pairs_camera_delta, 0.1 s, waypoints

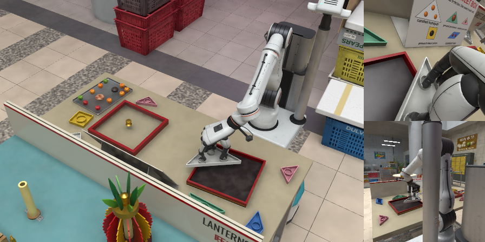R 137 163 1758, -3 73 68, -99 5 -9, 39, tips 22 24 177, 22 104 178, 9 64 89, -15 61 79, -31 59 72. Base. Camera 1348, 2 -75 -66

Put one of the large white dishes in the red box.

position x=+49 y=+44 z=-47 rotation rx=+0.8 ry=+14.2 rz=+11.6 grip=-16 thumb thumb_x=+0 thumb_y=+17 thumb_z=-2 index index_x=+1 index_y=-16 index_z=-2 middle middle_x=+0 middle_y=-1 middle_z=+1 ring ring_x=+0 ring_y=+0 ring_z=+0 little little_x=+1 little_y=-1 little_z=+1 | base forward=+0 left=+0 turn_left=+0.0
